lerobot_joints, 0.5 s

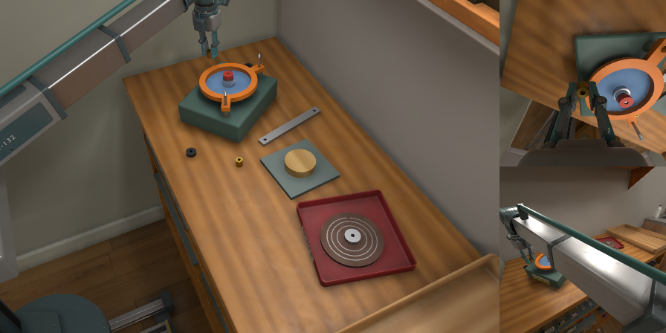R joints -22 100 183 183 0 -100 -14, 801 309 161, 0 0 -100, 59 -81 0, 19. Torso joints 614. Base. Camera 419 -774 916, 28 60 -75, 90 -44 -1
{"j1.pos": -22.3, "j2.pos": 100.1, "j3.pos": 182.7, "j4.pos": 182.7, "j5.pos": 0.1, "j6.pos": -100.2, "j7.pos": -13.6, "grip.pos": 20, "t1.pos": 613.7, "forward.pos": 0.0, "left.pos": 0.0, "turn_left.pos": 0.0}

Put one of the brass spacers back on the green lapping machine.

{"j1.pos": -15.4, "j2.pos": 101.9, "j3.pos": 226.1, "j4.pos": 226.1, "j5.pos": -0.1, "j6.pos": -102.0, "j7.pos": -20.5, "grip.pos": 0, "t1.pos": 613.7, "forward.pos": -0.1, "left.pos": 0.0, "turn_left.pos": 0.0}
